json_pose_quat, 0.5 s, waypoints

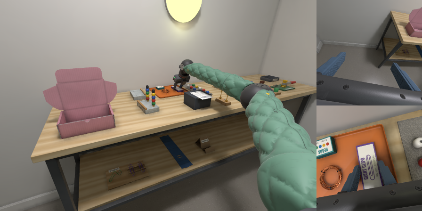R 991 -780 23, 50 -9 -86, -16 -99 0, 44. L 461 509 235, 77 -26 -58, -32 -95 -1, 110. Base. Head -33 24. Camera 136 -51 388, 76 -49 -42, -54 -84 0
{"right": {"position": [0.991, -0.780, 0.023], "rotation": [0.023, 0.961, -0.078, 0.264], "gripper": 0.044}, "left": {"position": [0.461, 0.509, 0.235], "rotation": [0.072, 0.877, -0.147, 0.452], "gripper": 0.110}, "base": [0.000, 0.000, 0.000], "head": [-0.574, 0.427]}

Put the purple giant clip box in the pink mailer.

{"right": {"position": [0.979, -0.756, 0.085], "rotation": [0.008, 0.964, -0.023, 0.265], "gripper": 0.041}, "left": {"position": [0.461, 0.508, 0.235]}}
